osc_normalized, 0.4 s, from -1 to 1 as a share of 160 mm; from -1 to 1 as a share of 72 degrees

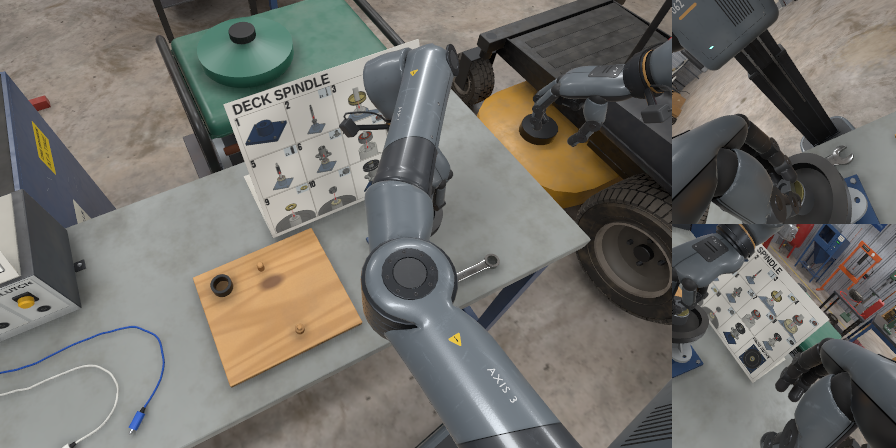R 480 -249 284, 1 0 -100, 98 18 1, 44, tips 17 17 123, 26 77 125, 6 77 125, -13 40 67. L 556 -11 189, 1 1 -100, 100 8 1, 10, tips 17 -32 123, 24 -57 124, 6 -61 124, -14 -43 56. Base. Camera 280 351 822, 43 -30 -85, -59 -81 -1

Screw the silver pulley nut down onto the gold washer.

[0.000, 0.000, 0.000, 0.000, 0.000, 0.000, 0.10, 0.000, 0.000, 0.000, 0.000, 0.000, 0.000, 0.000, 0.000, 0.000, 0.000, 0.000, 0.000, 0.006, 0.001, 0.006, 0.001, 0.001, -0.087, 1.00, 0.000, 0.000, 0.000, 0.000, 0.000, 0.000, 0.000, 0.000, 0.000, 0.000, 0.000, 0.000, 0.000, 0.000, 0.000]
